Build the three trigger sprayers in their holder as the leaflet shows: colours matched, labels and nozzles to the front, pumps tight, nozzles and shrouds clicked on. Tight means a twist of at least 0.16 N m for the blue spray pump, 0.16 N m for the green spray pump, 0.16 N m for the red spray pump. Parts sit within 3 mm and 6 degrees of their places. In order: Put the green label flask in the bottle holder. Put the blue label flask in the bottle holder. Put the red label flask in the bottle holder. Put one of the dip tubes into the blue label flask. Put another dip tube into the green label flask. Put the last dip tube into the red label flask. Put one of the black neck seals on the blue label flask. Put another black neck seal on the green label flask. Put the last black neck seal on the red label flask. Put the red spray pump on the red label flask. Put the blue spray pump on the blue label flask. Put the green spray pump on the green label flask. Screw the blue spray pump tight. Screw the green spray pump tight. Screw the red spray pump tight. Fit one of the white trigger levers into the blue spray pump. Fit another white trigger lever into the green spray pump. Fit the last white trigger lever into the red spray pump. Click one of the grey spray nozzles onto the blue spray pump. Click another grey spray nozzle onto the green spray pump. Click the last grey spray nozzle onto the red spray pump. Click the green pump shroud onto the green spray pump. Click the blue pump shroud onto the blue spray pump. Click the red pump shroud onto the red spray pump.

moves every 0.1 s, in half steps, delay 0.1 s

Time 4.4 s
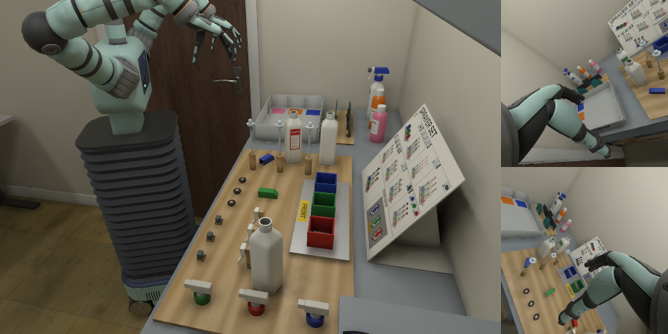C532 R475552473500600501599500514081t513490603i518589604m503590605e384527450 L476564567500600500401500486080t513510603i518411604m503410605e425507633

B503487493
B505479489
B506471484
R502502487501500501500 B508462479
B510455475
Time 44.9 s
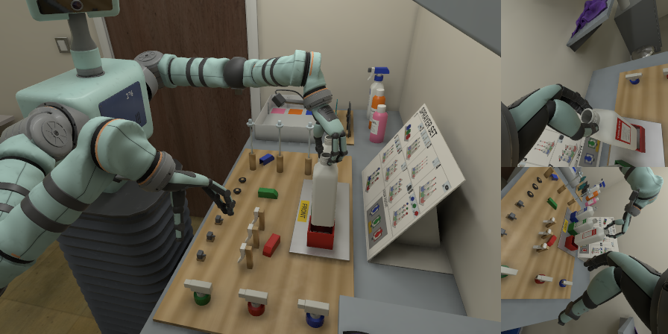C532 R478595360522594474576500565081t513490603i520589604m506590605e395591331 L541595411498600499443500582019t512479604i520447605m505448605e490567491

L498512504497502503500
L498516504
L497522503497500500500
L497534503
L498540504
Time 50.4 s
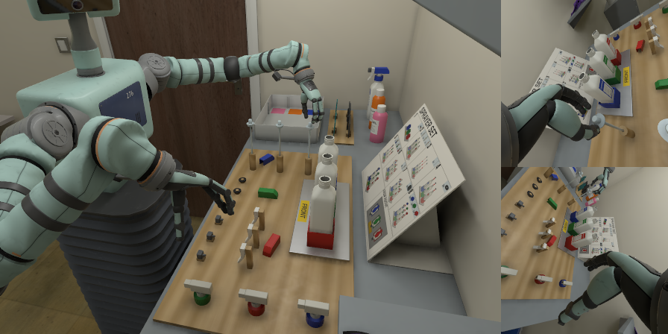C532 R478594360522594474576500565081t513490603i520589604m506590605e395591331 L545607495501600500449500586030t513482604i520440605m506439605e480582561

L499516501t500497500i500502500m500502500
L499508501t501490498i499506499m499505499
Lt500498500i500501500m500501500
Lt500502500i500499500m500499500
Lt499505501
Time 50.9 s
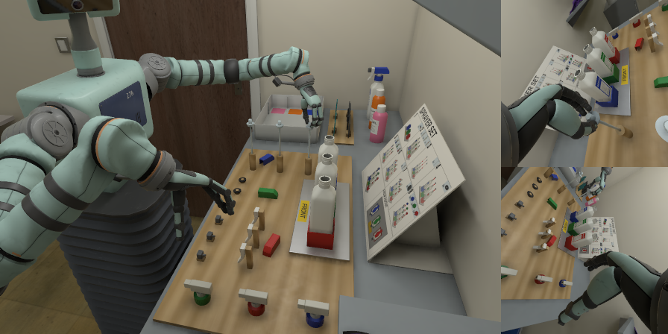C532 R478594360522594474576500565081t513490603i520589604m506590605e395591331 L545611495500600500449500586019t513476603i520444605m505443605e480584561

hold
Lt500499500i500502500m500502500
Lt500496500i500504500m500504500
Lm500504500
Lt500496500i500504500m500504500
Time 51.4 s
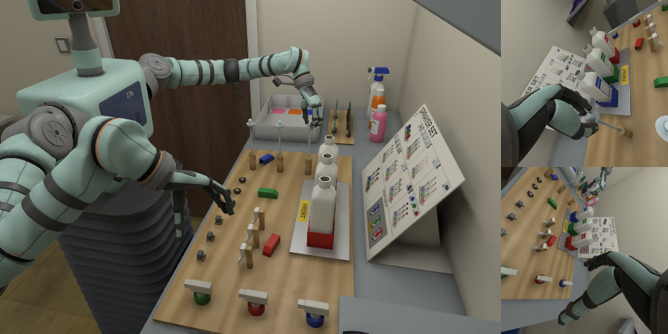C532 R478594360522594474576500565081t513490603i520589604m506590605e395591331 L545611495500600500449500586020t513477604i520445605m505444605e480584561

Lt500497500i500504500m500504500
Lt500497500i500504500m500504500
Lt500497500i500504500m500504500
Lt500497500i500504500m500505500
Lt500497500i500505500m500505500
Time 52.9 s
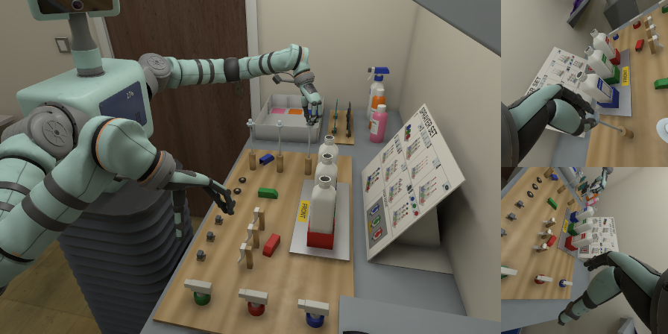C532 R478594360522594474576500565081t513490603i520589604m506590605e395591331 L545608495500600500449500586004t513471604i520453605m505454605e480583561

L499432501
L497426500
L497418491
L499412482500500497500
L501408466499500496500
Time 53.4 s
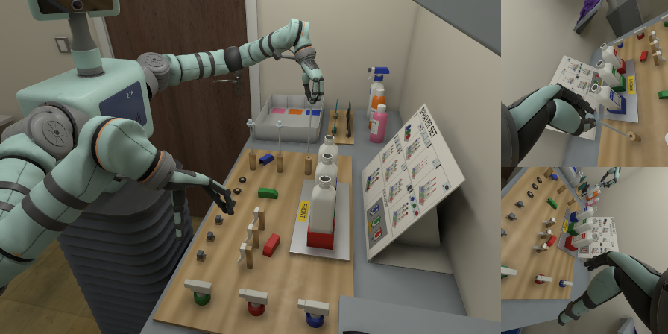C532 R478594360522594474576501565081t513490603i520589604m506590605e395591331 L545585493501600499449501586004t513470604i520453605m505454605e484570557

L503406451497500494500
L504404438497500491500
L505410432497500491500
L505426429496500490500
L503446431496500490500t500494498i499505498
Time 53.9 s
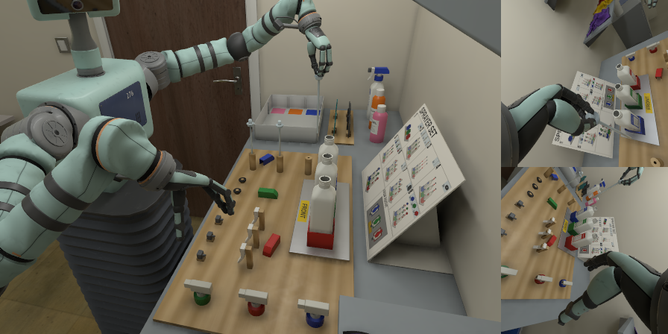C532 R478594360522594474576501565081t513490603i520589604m506590605e395591331 L547563478506600497449505586004t513470604i520453605m505454605e489559545

L501468446497500491500
L502486465497500494500
L500494486
hold
hold
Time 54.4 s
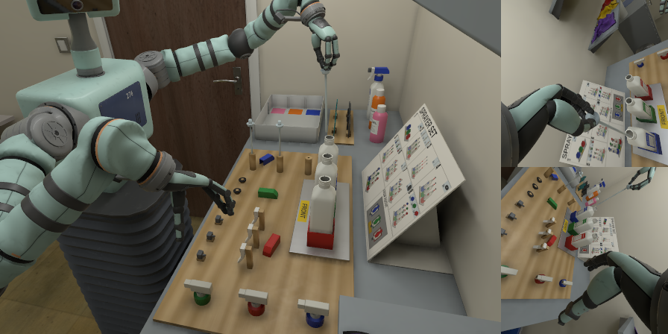C532 R478595360522594474576500565081t513490603i520589604m506590605e395591331 L548558467511599496450509586004t512471604i520453605m505454605e491555535

L497498503
hold
hold
L499500501497500497500
L498504504494500497500
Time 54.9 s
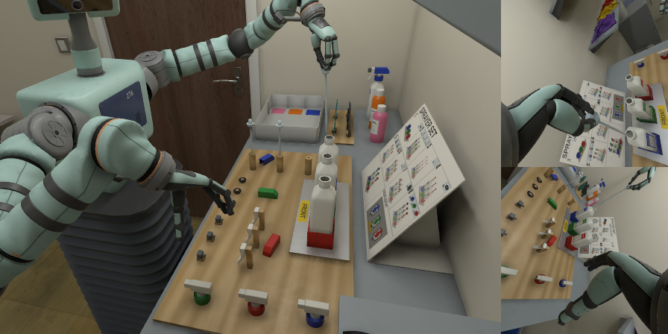C532 R478595360522594474576500565081t513490603i520589604m506590605e395591331 L548558466512599495450511586004t512471604i520453605m505454605e491555535

L498512504494500497500
L500520503494500497500
L503536503496500498500
L504552502499500501500
L507568499501500504500
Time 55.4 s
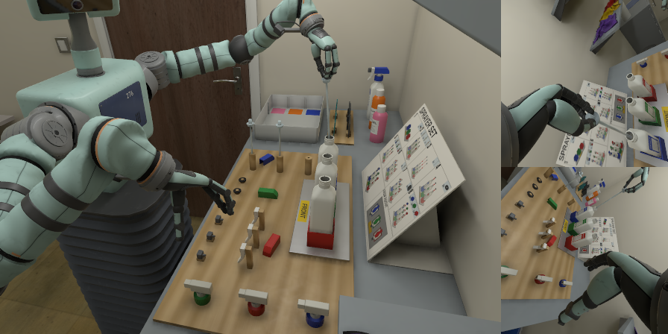C532 R478594360522594474576500565081t513490603i520589604m506590605e395591331 L549565466513599491450515585004t512471604i520453605m505454605e491560538

L511582497501500507500
L511590495503500509500
L511592495504500507500
L511586497504500507500
L509578497501500507500
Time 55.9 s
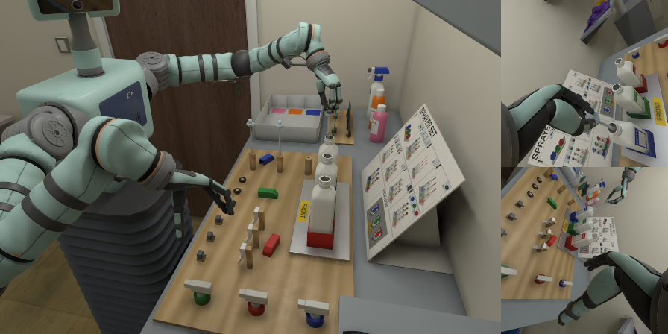C532 R478595360522594474576500565081t513490603i520589604m506590605e395591331 L553590465506600494449509586004t512471604i520453605m505454605e492572538

L504556499501500504500
L503534500
L501514501501500501500
hold
hold
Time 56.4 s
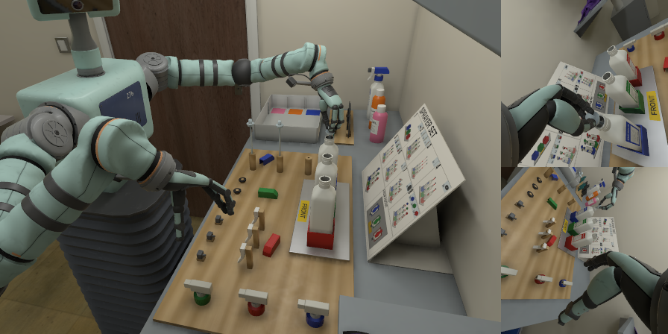C532 R478594360522594474576500565081t513490603i520589604m506590605e395591331 L554601464503600495449506586004t512471604i520453605m505454605e492579536

hold
hold
L497498503
L497502503
L497506500
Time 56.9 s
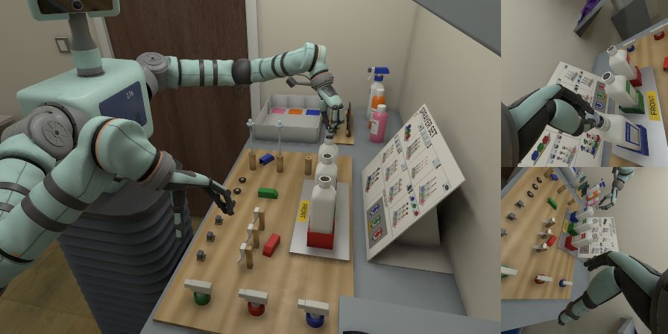C532 R478594360522594474576500565081t513490603i520589604m506590605e395591331 L554602464503600495449506586004t512471604i520453605m505454605e492579536

L497510500
L497510503
L497510503
L497508503
L497504500m500503498
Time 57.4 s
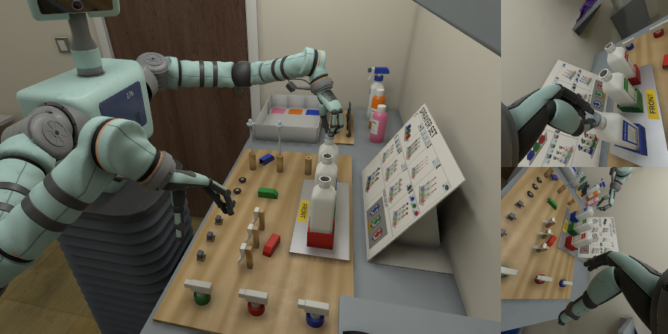C532 R478594360522594474576500565081t513490603i520589604m506590605e395591331 L554605464503600495449506586004t512471604i520453605m505454605e491581536

L499500501
hold
hold
Lt501495499i499504499m500502499
Lt500498500i500501500m500501500
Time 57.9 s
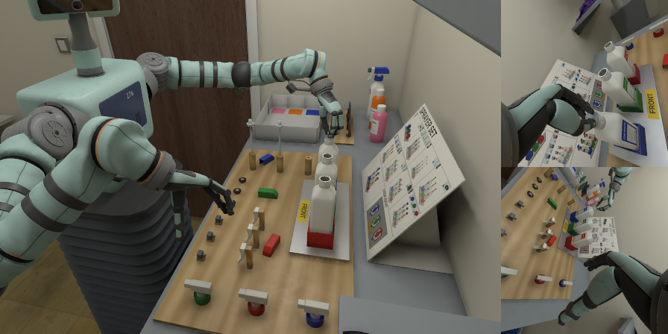C532 R478595360522594474576500565081t513490603i520589604m506590605e395591331 L554605464503600495449506586004t512471604i520453605m505454604e491581536

Lt500501500i500499500m500499500
Lt500501500
Lt500502500i500498500m500498500
Lt500502500i500497500m500497500
Lt500506500i500492500m500492500
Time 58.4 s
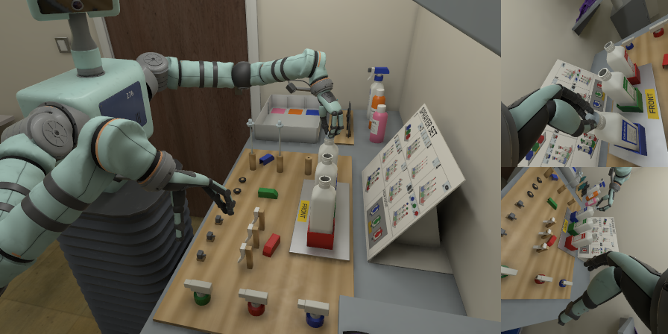C532 R478595360522594474576500565081t513490603i520589604m506590605e395591331 L554605464503600495449506586008t512473604i520451605m505452605e491581536

Lt500507500i500491500m500490500
Lt500505500
hold
Lt501501500
hold
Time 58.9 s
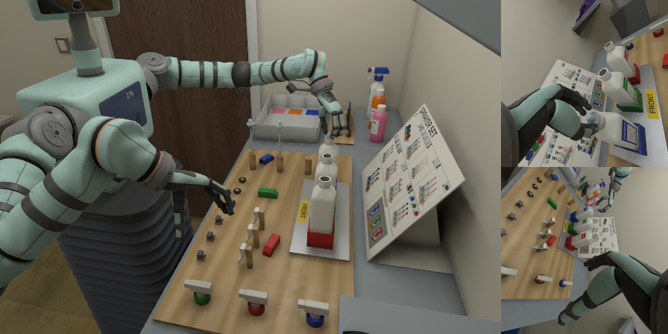C532 R478594360522594474576500565081t513490603i520589604m506590605e395591331 L554605464503600495449506586025t512479604i520442605m505442605e491581536

L497496503
L494488506m501499500
L488478511
L474466528501500501500
L458456548
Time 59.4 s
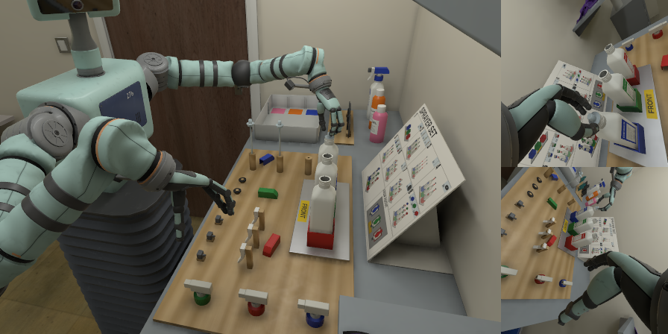C532 R478595360522594474576500565081t513490603i520589604m506590605e395591331 L551601467503600496449505586025t513480604i520442605m506441605e491579540

L440460568501500501500
L426472582503500503500
L417490590504500504500
L417506590504500504500
L424520583504502504500
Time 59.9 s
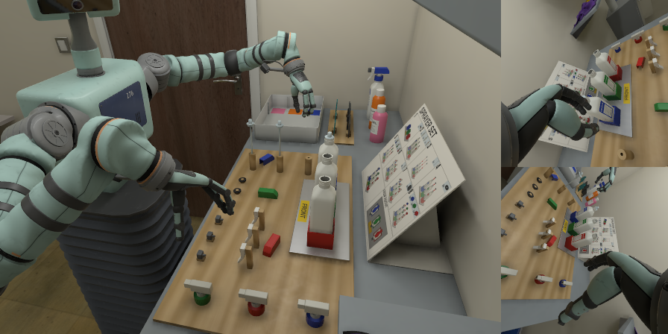C532 R477594360522594474576500565081t513490603i520589604m506590605e395591331 L534596486502600498448503585026t513480604i520442605m506441605e482576560

L432524573503502506500
L449520554
L468514533503500503500
L485506517
hold
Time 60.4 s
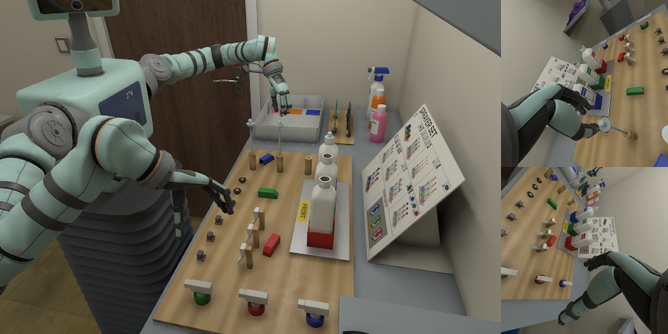C532 R477594360522594474576500565081t513490603i520589604m506590605e395591331 L521602501500600500448500586026t513480604i520442605m506441605e466573578

L497498500
L497498500
hold
hold
L499502501
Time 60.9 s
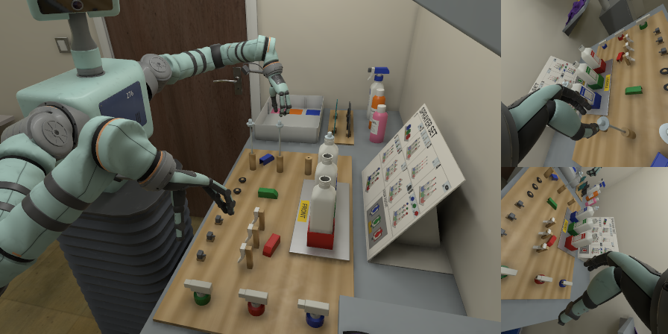C532 R478594360522594474576500565081t513490603i520589604m506590605e395591331 L521602501500600500448500586026t513480604i520442605m506441605e466573578

L499508501
L497518500
L499524499
L499526501
L499526501
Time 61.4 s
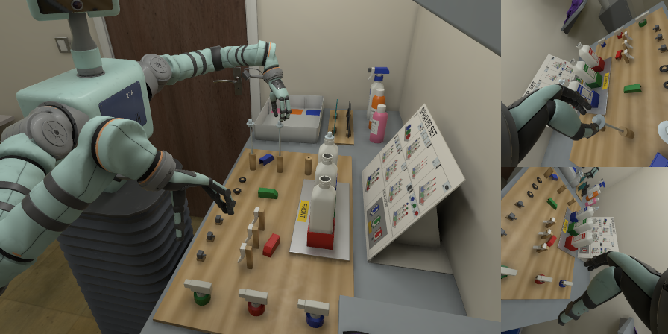C532 R478594360522594474576500565081t513490603i520589604m506590605e395591331 L521607501500600500448499586026t513480604i520442605m506441605e466575578

L497518500
L497510500
hold
L499498501
hold
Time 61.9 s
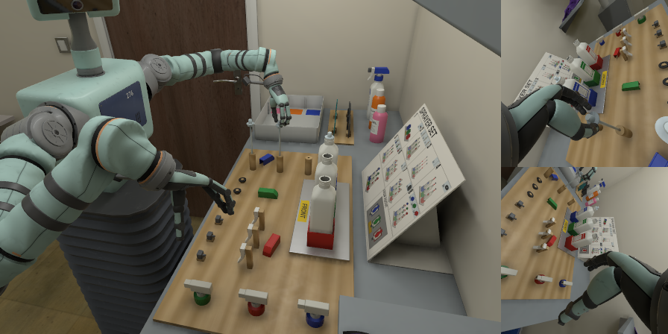C532 R478594360522594474576500565081t513490603i520589604m506590605e395591331 L521611501500600500448500586026t513480604i520442605m506441605e465578578

hold
Lt500498500i500503500m500502500
Lt500496500i500505500m500504500
Li500505500m500504500
Lt500496500i500505500m500504500
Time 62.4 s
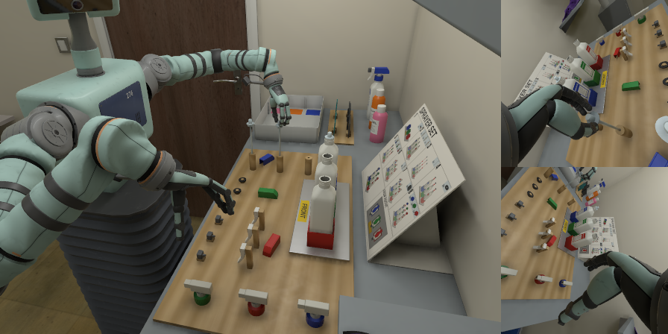C532 R478594360522594474576500565081t513490603i520589604m506590605e395591331 L521611501500600500448500586019t513477604i520446605m506444605e465578578

Lt500497500i500505500m500504500
Lt500497500i500505500m500504500
Lt500497500i500506500m500504500
Lt499497500i500506500m500504500
Lt499497500i500506499m500505500
